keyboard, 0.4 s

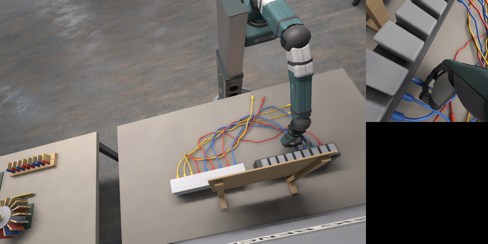R 396 1145 366, 61 79 -7, -79 61 0, 0, tips 18 35 107, 19 51 108, 7 45 62. Base. Camera 2004, -17 89 43, 98 18 0

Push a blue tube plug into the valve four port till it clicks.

> d2 r1 s12 k2 l1 thumb 0 3 -3 index 0 -3 -3
